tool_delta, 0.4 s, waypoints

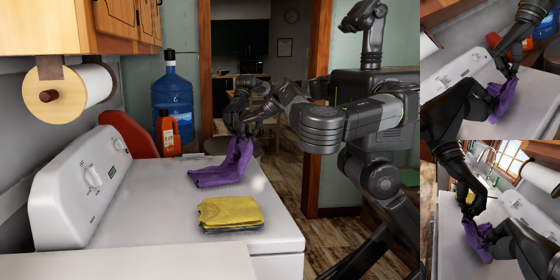R 104 291 1183, 6 97 -23, -63 -14 -76, 0, tips 15 43 125, 22 53 126, 2 50 126, -12 47 122, -27 49 109. L 134 290 1082, -7 97 23, 94 14 -30, 0, tips 15 -40 125, 22 -53 126, 4 -56 124, -12 -48 120, -28 -50 109. Base. Camera 1353, -1 26 96, 100 2 0

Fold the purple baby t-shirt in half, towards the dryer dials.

R486520502506504501500t505537479i496478489m504489494r500500500l499500500 L486482502494504497500t504462480i496525488m500506497r500501500l500500500 B500500500
